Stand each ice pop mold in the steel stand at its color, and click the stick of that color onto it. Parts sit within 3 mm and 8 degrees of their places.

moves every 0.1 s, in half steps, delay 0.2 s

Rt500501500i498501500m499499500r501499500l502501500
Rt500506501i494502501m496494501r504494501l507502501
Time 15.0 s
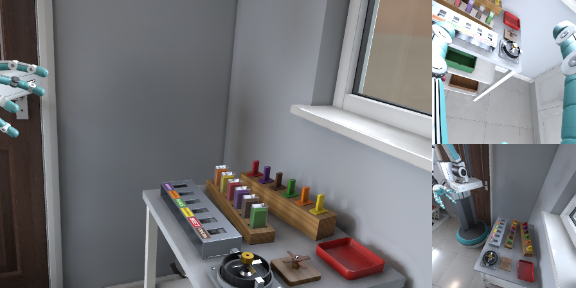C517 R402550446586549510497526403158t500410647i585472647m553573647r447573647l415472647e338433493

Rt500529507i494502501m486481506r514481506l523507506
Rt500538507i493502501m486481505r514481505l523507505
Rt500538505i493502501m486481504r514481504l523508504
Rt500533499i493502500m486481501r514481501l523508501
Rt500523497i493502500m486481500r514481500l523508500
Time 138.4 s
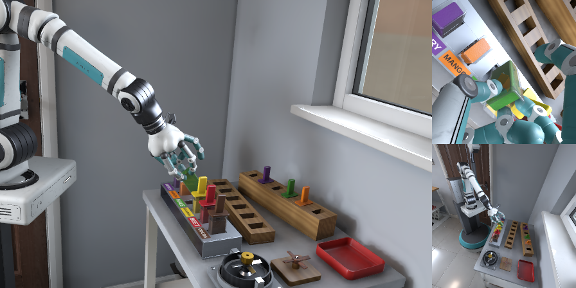C517 R484600509545587519539499408025t500483647i562480647m513518648r488518647l520507593e364505514

R518496505485500535500
R518498505485500535500
R517498507485500535500
R517500507485500533500
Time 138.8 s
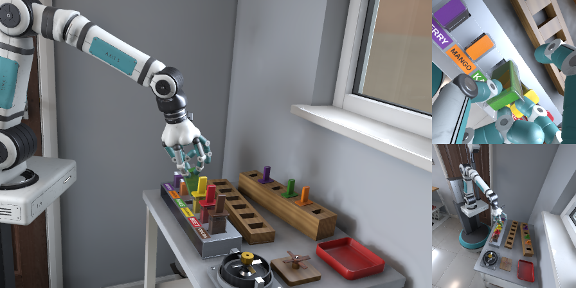C517 R488600511521597508539499408025t500483647i562480647m513518648r488518647l520507593e378507514

R516502505487500531500
R510502505490500523500
R506500502493500515500
R502498500497500508500
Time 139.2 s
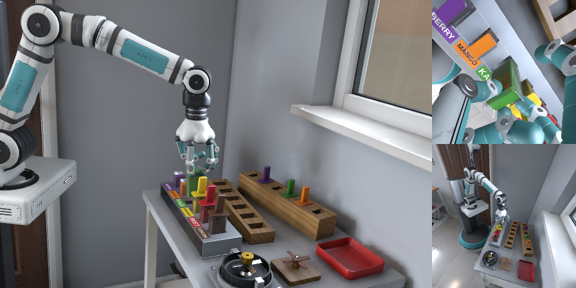C517 R491601512499600499540499408025t500483647i562480647m513518648r488518647l520507593e393511514

R500498498500500504500
R498498498
hold
hold
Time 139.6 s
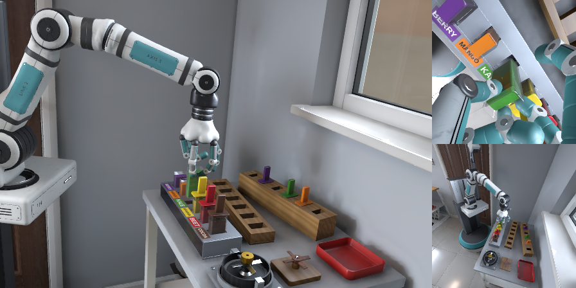C517 R491601512494600497540500408025t500483647i562480647m513518648r488518647l520507593e396513515

hold
R498502500498500496500
R496506500497500494500
R496510498
R498514498
R500520498
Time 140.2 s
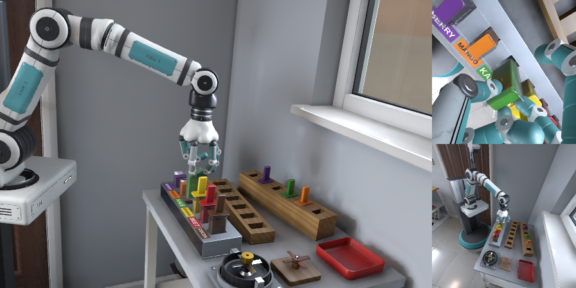C517 R491602512497600496540497408025t500483647i562480647m513518648r488518647l520507593e394512515

R498524498
R498532498
R498542498
R498540498
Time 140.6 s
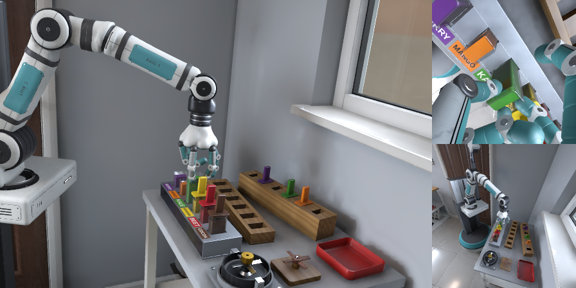C517 R491607512497600496540497408025t500483647i562480647m513518648r488518647l520507593e396513515

R498532498
R496516498
R496504500
hold
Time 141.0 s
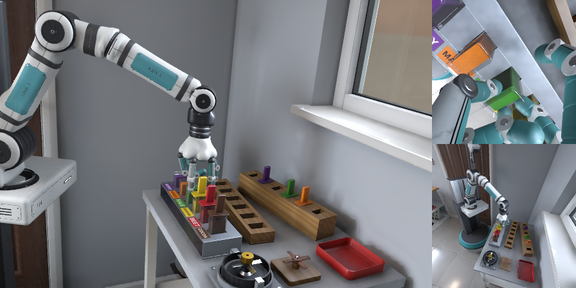C517 R491615512497600495540497408025t500483647i562480647m513518648r488518647l520507593e398514515

hold
hold
hold
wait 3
Rt500495499m502503500r498503500
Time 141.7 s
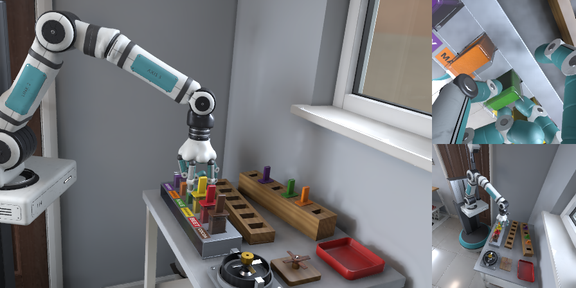C517 R491615512497600495539497408025t500483647i562480647m513518648r488518647l520507593e398514515

hold
Rt500495499r498503500
Rt500493500m503504500r497504500
Rt500497501
Rt500499501m502502500r498502500
